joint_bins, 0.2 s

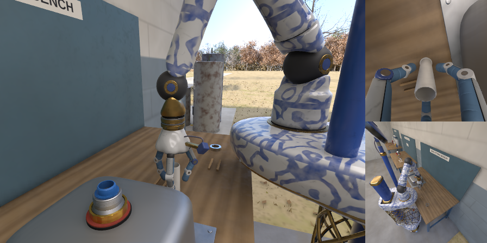R joints -66 38 -8 125 16 19 -24, 254 313 59, 0 0 -100, 37 93 0, 48, tips 0 -32 146, 27 16 146, -28 16 146. Torso joints 580. Base. Camera -91 616 349, 69 -67 -27, -70 -72 0

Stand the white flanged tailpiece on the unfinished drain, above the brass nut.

131 136 131 126 129 122 127 86 128 128 128 128 128 128 128 128 128 128 128 128 128
